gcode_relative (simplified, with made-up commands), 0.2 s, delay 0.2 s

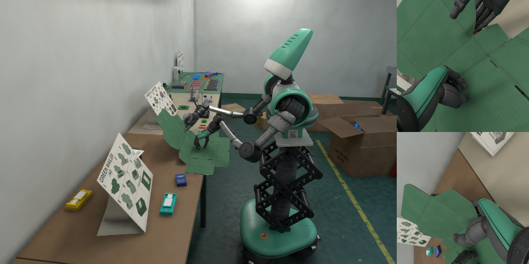R 640 -126 117, 13 99 -10, 76 -16 -63, 56, tips 15 11 125, 21 82 125, 4 83 125, -12 83 122, -28 84 109. L 511 -17 18, 2 0 -100, -100 1 -2, 15, tips 15 -32 124, 21 -61 126, 4 -62 126, -12 -62 122, -28 -64 109. Base. Camera 319 1517 824, 13 -90 -41, -99 -14 0

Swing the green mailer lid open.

T1 G91 G1 X-25.9 Y-0.2 Z4.6 A-3.0 B-9.4 C1.5 S54.6
T2 G91 G1 X-0.5 Y0.2 Z0.0 A0.0 B0.0 C0.0 S21.2
T2 M100 (index) 0.9 0.6 -1.2
T2 M100 (middle) 0.0 2.3 -1.1
